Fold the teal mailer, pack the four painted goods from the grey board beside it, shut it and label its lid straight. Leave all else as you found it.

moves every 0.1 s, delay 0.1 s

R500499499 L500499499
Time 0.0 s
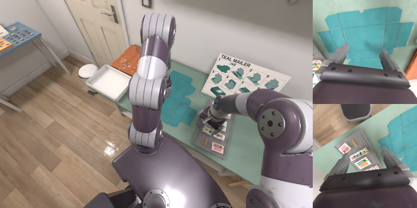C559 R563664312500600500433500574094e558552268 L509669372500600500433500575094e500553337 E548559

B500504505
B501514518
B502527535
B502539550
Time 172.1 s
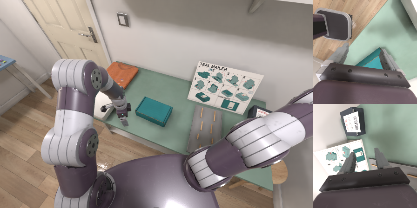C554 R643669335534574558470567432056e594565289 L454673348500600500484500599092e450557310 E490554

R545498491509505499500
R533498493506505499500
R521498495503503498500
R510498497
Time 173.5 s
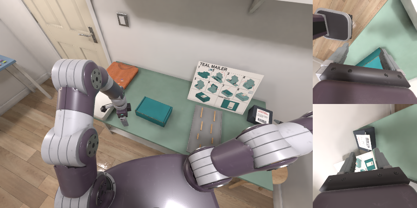C554 R664669331539565565467576444056e604574283 L453673348500600500484500599092e450557310 E490554

R500503501504500499472
R500508503507500497500
R500516505512500493500
R501523507518499489500
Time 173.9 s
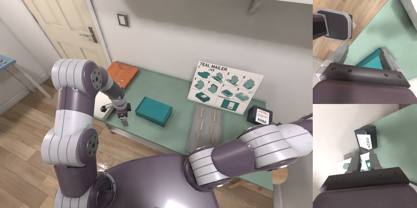C554 R665672333541558570470581450028e606577283 L453673348500600500484500599092e450557310 E490554

R503529509523499486500
R503532510525500485500
R504528512521500487500
R505522514516500491500
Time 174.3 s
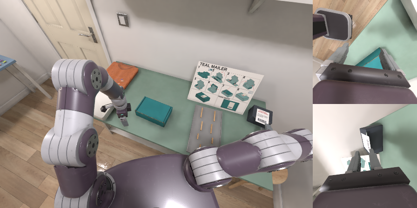C554 R666685338548524585488597479028e612604282 L453673348500600500484500599092e450557310 E490554

R506513515510500494500
R507507515506501496500
R508503515
R508501515
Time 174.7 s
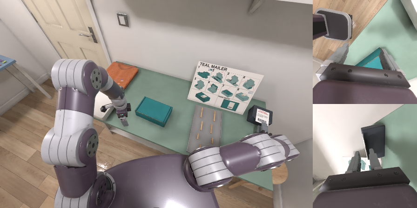C554 R670691345549509587496600493028e611624285 L453673348500600500484500599092e450557310 E490554

R507500513
R505500510500500500472
R503499505
hold
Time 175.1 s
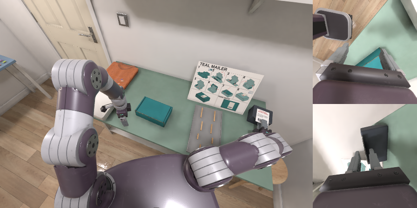C554 R673692350549508587496600493013e611628289 L453673348500600500484500599092e450557310 E490554

hold
hold
R498496497
R497493495
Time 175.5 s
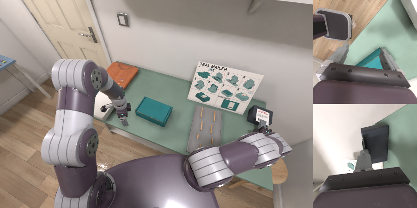C554 R673691350549508587496600493000e611628289 L453673348500600500484500599092e450557310 E490554

R494489490
R493484487
R491480484
R490478482
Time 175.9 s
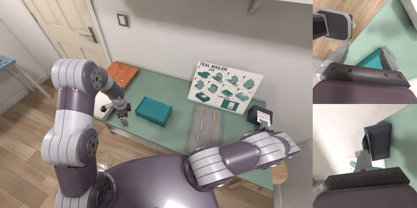C554 R670686346549509587496600493000e611622287 L453673348500600500484500599092e450557310 E490554

R491480484
R493485489
R496492494
hold
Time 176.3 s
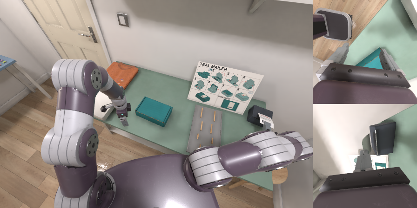C554 R667679340549509587496600492000e612612284 L453673348500600500484500599092e450557310 E490554

R499498499
hold
hold
hold
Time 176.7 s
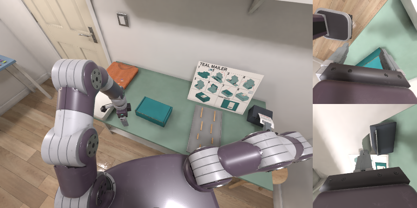C554 R667679340549508587496600493000e612611283 L453673348500600500484500599092e450557310 E490554

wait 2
Re497501499
R496498500 L501499501500501500460
R489498501499500501500 L506499505501503500460
R478497503 L514499512502505500460
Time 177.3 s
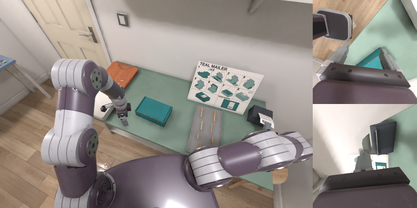C554 R666679340549509587496600493000e611611283 L454672348500600500485500599078e450557310 E490554

R464497505498500501500 L525498521504509499460
R454496507496499502500 L532497528505513499460
R448495508496499502500 L537497531505514499483
R447495508497499502500 L539497533505515499500
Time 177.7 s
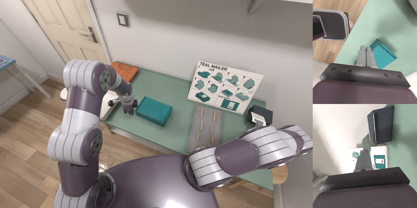C554 R652678342549513586493599489000e607604287 L464672357501600505498495600005e456560312 E490554

R447495509497499502500 L539497533505515499500
R447495509497499502500 L539497533506515498500
R447495508497498502500 L540497533506516498500
R447495508497498502500 L539496533506515499500
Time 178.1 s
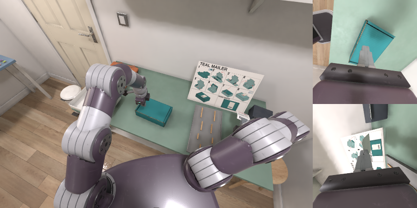C554 R629676346548520585490598483000e599596295 L482671371504599511521488597000e464567316 E490554

R447496508497499502500 L537496531506514499500
R448496508497499501500 L530497525505511498500
R447496508497499501500 L520498517504508499500
R446497507498499501500 L511499509503505499500
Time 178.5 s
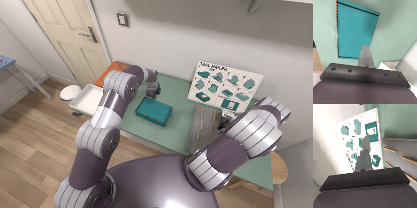C554 R606674350546526585488597477000e587592306 L498669384508598517540481590000e471577320 E490554

R447497507499499501500 L504498503
R448498508499499501500 L500498500
R447499508
R448499508
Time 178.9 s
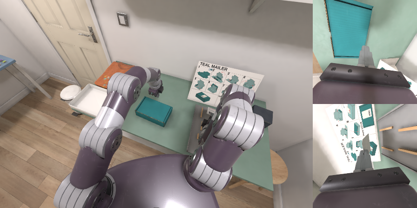C554 R583674353545530584486596474000e565591321 L501669387509598519544479587000e473579320 E490554

R448500508501499499500
R448500508502499499500
R447501507502500499500
R448502508503500498500
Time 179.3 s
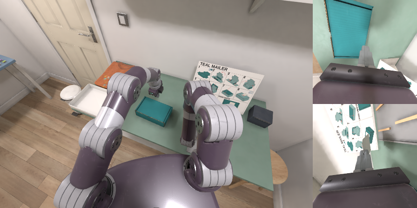C554 R560674357544528585486596475000e532592326 L501669387509598519544479587000e473579320 E490554

R448503508503499498500
R448503507503499498500
R448503508503499498500
R448503508503499498500e469508476 Le500500500
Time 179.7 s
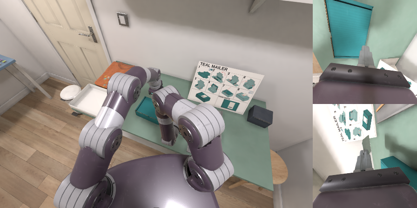C554 R538676361545523586489597480000e505595319 L501669387509598519544479587000e474579320 E490554

R448503508504499498500e475511477 Le500500501
R449503508504499499500
R448504508503499499500
R449504508503499498500
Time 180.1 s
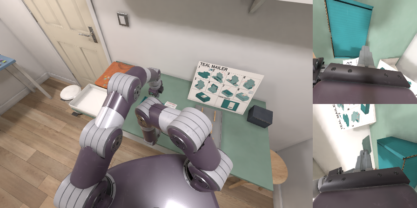C554 R515678365545516588492599486000e492600310 L501669387509598519544479587000e474579320 E490554

R451503508503499498500
R459502506503499499500
R471501504
R484500503501499500500
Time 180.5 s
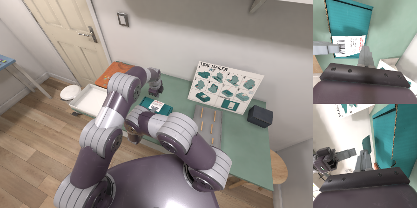C554 R494680368545511589495599490000e483607306 L502669387509598519544479587000e474579320 E490554

R494500501
hold
hold
hold
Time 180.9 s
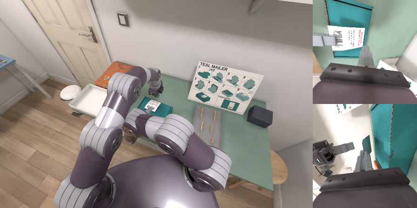C554 R489680369545510589495599491000e481609305 L501669387509598519544479587000e474579320 E490554

hold
hold
R501499499
hold
hold
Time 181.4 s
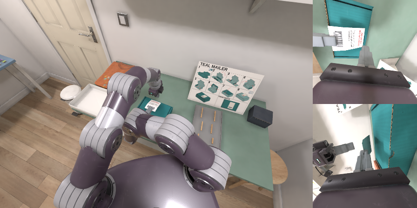C554 R489680369544511589495599491000e481609305 L501669387509598519544479587000e474579320 E490554

hold
R503505501 L500503498
R505512502500502499500 L500507498
R505514500 L500515499
R503513498500501500500 L499521500
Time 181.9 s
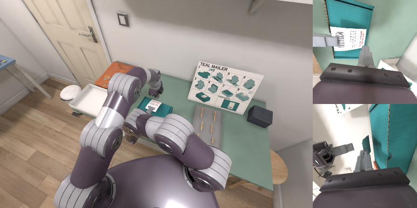C554 R490683370546510588495599491000e482612306 L501671387509598519544479587000e474579321 E490554

R500512497 L499524499
R499510497 L500523499500500500500
R499508496 L500518498
R499505497 L500511499
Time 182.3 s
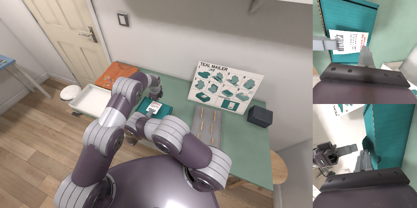C554 R491688369547510588495599491000e481617306 L501681387509598518544479588000e475586323 E490554

R500502498 L500510499
L500512499
L500513499
L500512499
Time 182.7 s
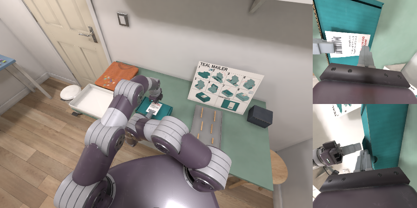C554 R491690368546510588495599491000e481619305 L501687387509598518544479588000e475590324 E490554

L500510499
L500508499
L500506499
L500504499
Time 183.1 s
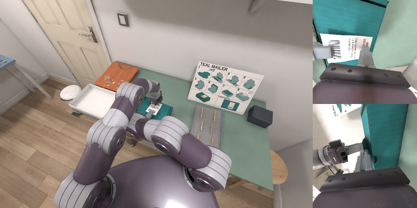C554 R491690368546510588495599491000e481619305 L501692387509598518544479588000e475594325 E490554

L500504499
R500499499500500500510 L500505499
R500499499500500500509
hold
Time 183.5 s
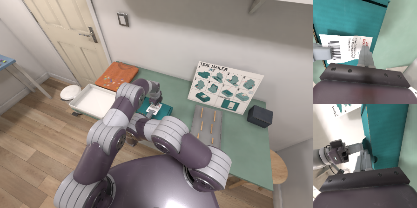C554 R491690369546510588495599491008e481619306 L501693387510598519544479588000e475595325 E490554

hold
hold
Re506503496
Re511505493
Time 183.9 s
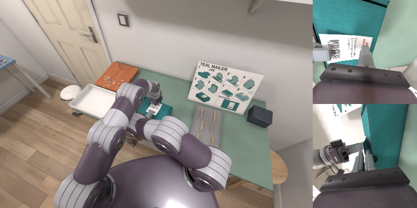C554 R491690369546510588495599491008e481619306 L501693387510598519544479588000e475595326 E490554

Re512506493
R500500500e512505493
Re512506492
R499499496
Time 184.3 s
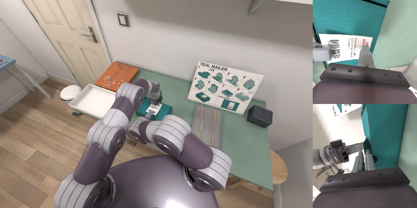C554 R490690369546510588495599491008e486621303 L501692387510598519544479588000e475595326 E490554

R497498492
R495498488
R494497486
R501496483
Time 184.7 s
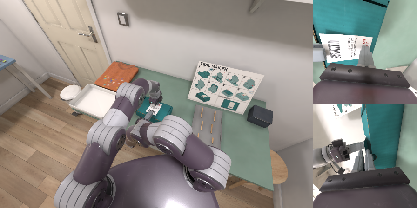C554 R489689366546510588495599491008e487621300 L501692387510598519544479588000e475595326 E490554

R511494480e506494487
R521491477
R532489476
R536488477 L500500498
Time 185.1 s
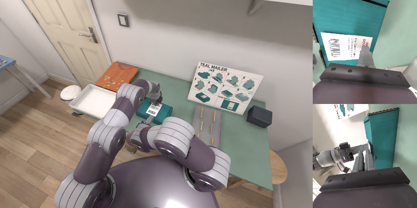C554 R493688357546511588495599491008e488618294 L501694387510598519544479588000e475596326 E490554

R536487479 L500495498
R529489483501501500500 L498491493
R519492487e497491500 L495490487e499489498
R510495492 L492495482
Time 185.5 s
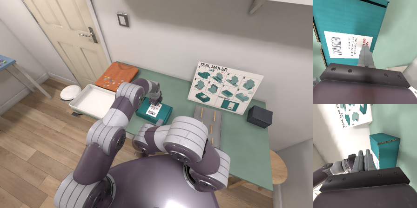C554 R507684348546511588495599490008e493610290 L501692386509598519544479588000e475593324 E490554

L490499480
L493502486
L497507494
L499507498
